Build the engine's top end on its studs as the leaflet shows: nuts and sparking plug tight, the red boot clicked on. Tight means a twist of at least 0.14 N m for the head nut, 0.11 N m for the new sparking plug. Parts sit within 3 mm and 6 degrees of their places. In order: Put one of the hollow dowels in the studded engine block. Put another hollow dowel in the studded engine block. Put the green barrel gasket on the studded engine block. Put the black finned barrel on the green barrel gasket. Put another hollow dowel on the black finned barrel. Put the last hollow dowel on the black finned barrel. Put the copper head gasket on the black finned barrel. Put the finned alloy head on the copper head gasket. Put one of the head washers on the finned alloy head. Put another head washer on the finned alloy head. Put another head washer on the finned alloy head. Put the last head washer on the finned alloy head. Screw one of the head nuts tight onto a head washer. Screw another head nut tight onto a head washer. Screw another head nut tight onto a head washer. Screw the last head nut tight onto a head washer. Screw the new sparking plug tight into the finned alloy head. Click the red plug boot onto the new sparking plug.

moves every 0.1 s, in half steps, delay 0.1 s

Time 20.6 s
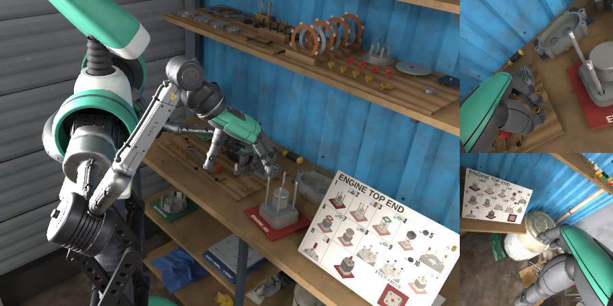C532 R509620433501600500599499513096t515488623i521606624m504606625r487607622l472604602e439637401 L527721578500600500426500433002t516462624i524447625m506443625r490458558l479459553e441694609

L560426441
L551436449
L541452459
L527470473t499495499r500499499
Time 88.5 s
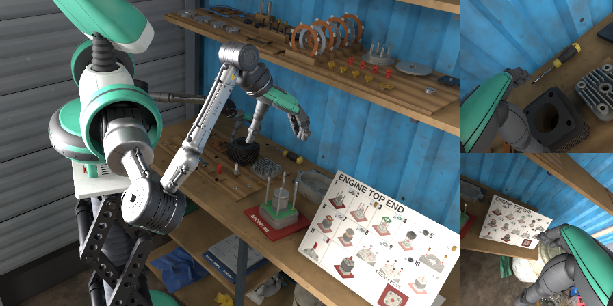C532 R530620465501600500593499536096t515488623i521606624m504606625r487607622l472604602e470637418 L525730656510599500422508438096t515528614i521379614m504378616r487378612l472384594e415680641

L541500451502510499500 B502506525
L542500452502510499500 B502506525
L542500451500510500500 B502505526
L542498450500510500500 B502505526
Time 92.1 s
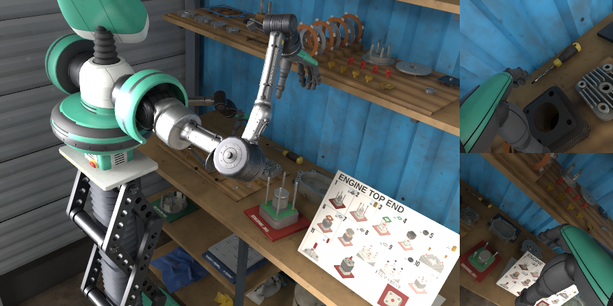C532 R547620530500600501570499571096t515487623i521606624m504607625r487607622l472604602e511637462 L525730656510599500422508438096t515528614i521379614m504378616r487378612l472384594e415680631

Rt500481488i500520487m500516490r500511494l500507495
Rt501482486i500520485m500516488r500519487l498515488
Rt499489490r500514489l498516486
Rt499495495i500506494m500509493
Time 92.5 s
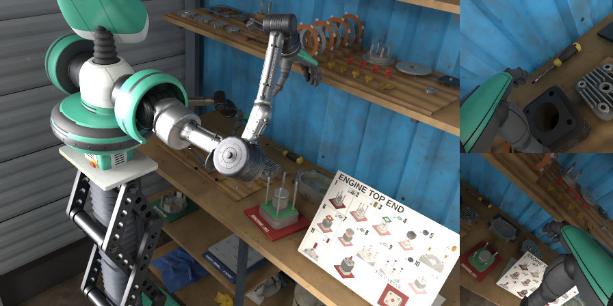C532 R547620530500600501570499571096t515467610i521626611m504624613r487623612l471615594e511637462 L525730656511599500422508438096t515528614i521379614m504378616r487378612l472384594e415680631

Rt500498498r500506494
Ri500501499l499504495
E497500
Rt501500499 E477501
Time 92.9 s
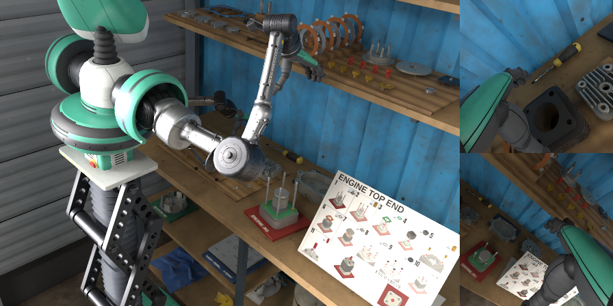C532 R547620530500600501570499571096t515464607i521630607m504630608r487630604l469624584e511637462 L525730656510599500422508438096t515528614i521379614m504378616r487378612l472384594e415680631

E445501
E411502
E388503
E384503
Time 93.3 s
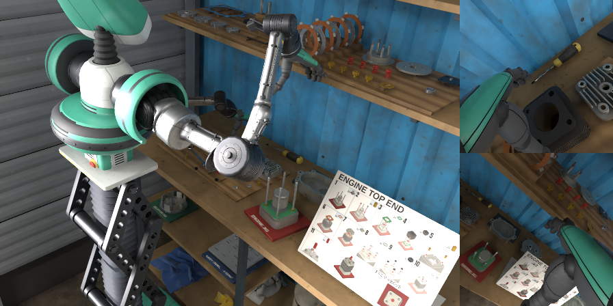C532 R547620530500600501570499571096t516464606i521630607m504630608r487631604l469625584e511637462 L525730656510599500422508438096t515528614i521379614m504378616r487378612l472384594e415680631

E400503
E433502
hold
hold
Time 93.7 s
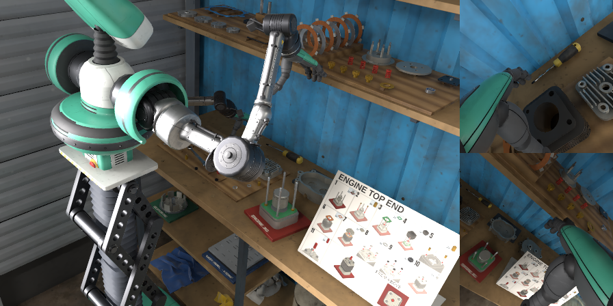C532 R547620530500600501570499571096t516464606i521630607m504630608r487631604l469625584e511637462 L525730656511599500422508438096t515528614i521379614m504378616r487378612l472384594e415680631

hold
hold
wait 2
R496510510501500501500t500501502i500497502m500498502r500498502l501498503 L499500501499500499500
R491522523506502503500t500504505i500494505m500494504r500495505l502495505 L497500503496500496500
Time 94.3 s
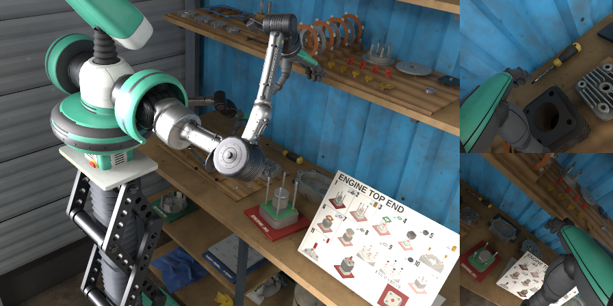C532 R547620530500600501570499571096t516464606i521630607m504630608r487631604l469625584e511637462 L525730656511599500422508438096t515528614i521379614m504378616r487378612l472384594e415680631

R484540541511502506500m500494505l502495505 L494500506492500492500
R477558557516504510500t500504504i500495504m500495504r500495504l501497503 L492500508489500489500
R472574571518504513500t500503503i500496503m500496503r500496503 L489500511486498486500
R469584582521504513500t500503502l500499502 L489500511484498484500
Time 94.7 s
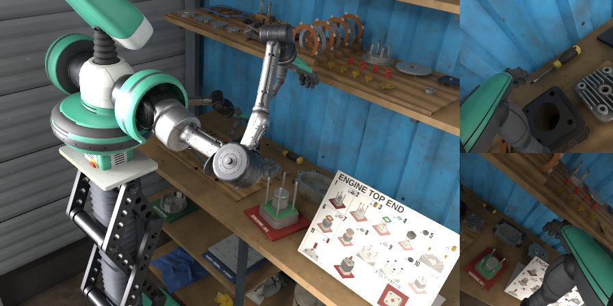C532 R544628538496600508572497570096t515468611i521624612m504624613r487625609l471619589e510642462 L524730657516599495423509437096t515528614i521379614m504378616r487378612l472384594e412682632

R466590588523504514500i500499500m500499500 L487502513483498483500
R466590588523506514500t500506503i500496502m500498501 L489502511482500482500
R466590588524506513500t500501501i500501500m500501500e482534496 L487502513482500482500
R466590588524506513500t500504502i500498501m500499500 L489500511483500483500
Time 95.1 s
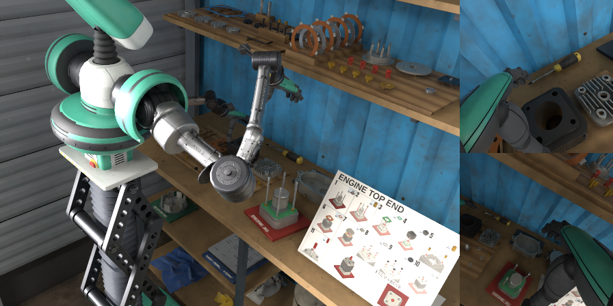C532 R536648559486596525574494566096t516473614i521619615m504621615r487623611l471618591e507653462 L522730659529594481425511435096t515528614i521379614m504378616r487378612l472384594e405685634

R466592588524506513500t500498499i500502499m500501500 L489500511483498483500
R467590586524506513500 L490502510483498483500
R472584582521504513500 L489504511484498484500
R474574579520502511500e530450510 L490502510484500484500
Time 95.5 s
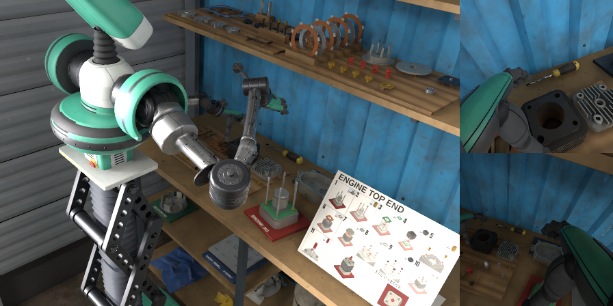C532 R528667577478589540577491563096t515472614i521621614m504622615r487623611l471618591e507653462 L520730661540587471427512433096t515528614i521379614m504378616r487378612l472384594e401686634

R484564566516502507500e534454520 L493502507487500487500
R493552549511502506500e517522528 L494502506492500492500
R499540544508500503500e503576537 L496502504494500494500
R499536544506500503500 L497502503494500494500
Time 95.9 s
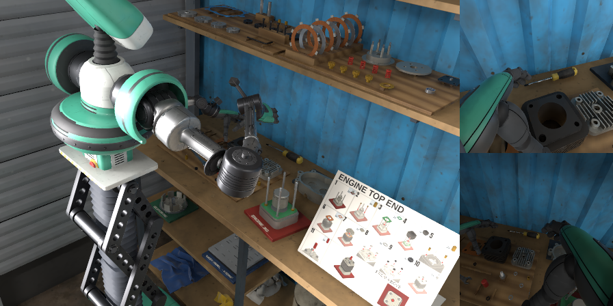C532 R525680590472583548578490561096t515472614i521622614m504622615r487623611l471618591e512655468 L519730663547581464428512432096t515528614i521379614m504378616r487378612l472384594e399687635

R499536544506500503500 L497502503494500494500
R506550562506496503500 L496504504494498494500
R513568586506494503500 L496506504496498496500
R517578602504492501500 L497508503497500497500
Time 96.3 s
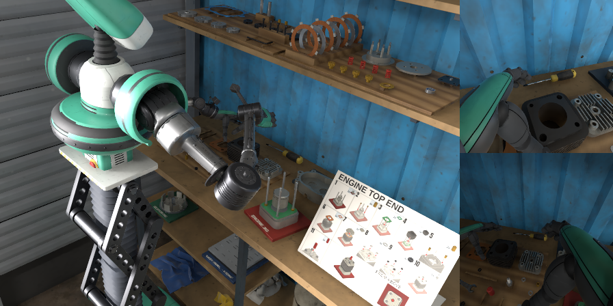C532 R526689602469580551577489563096t515472614i521622614m504622615r487623611l471618591e511671481 L518731663551577462429512431096t515528614i521379614m504378616r487378612l472384594e398687634

R518582606504492501500 L500508503
R520582605504490501500 L500508500
R518580603504492501500
R518580600504492501500 L500502497
